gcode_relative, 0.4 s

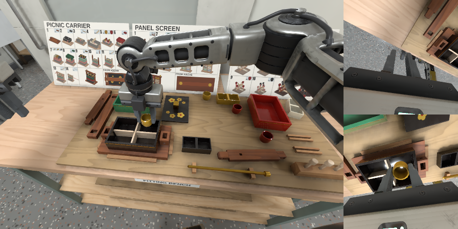R 443 12 105, 0 0 -100, -27 -96 0, 35. L 439 330 194, -1 0 -100, 0 -100 0, 24. Base. Head -10 46. Camera 119 -14 450, 68 -12 -72, -17 -98 0

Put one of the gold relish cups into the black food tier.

T1 G91 G1 X-0.2 Y0.3 Z-28.4 A0.0 B0.0 C0.0 S32.8
